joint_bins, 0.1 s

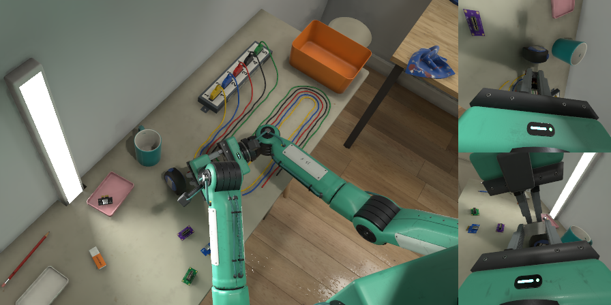R joints 36 -10 -26 46 -91 73 54, 611 189 125, -17 97 -17, 84 23 50, 44. L joints 11 1 -10 107 -12 -91 -67, 602 221 126, 49 16 -86, 83 22 51, 12. Torso joints 798. Camera 74 443 1219, 45 -27 -85, -32 -94 13

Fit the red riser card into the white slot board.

128 128 128 128 128 128 128 78 128 128 128 128 129 128 128 0 128
